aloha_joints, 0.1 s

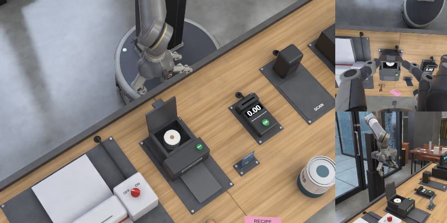R joints 75 42 43 81 -52 82 -142, 481 -460 1176, 0 0 -100, 0 100 0, 58, tips 0 -42 176, 30 125 157, 0 39 178, -30 124 157. Torso joints 906. Camera 1148 -957 2663, -34 29 -90, 58 81 4
[1.311, 0.725, 0.755, 1.415, -0.916, 1.423, -2.477, 0.38, 0.000, -0.042, 0.176, 0.030, 0.125, 0.157, 0.000, 0.039, 0.178, -0.030, 0.124, 0.157, 0.906]

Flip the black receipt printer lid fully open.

done
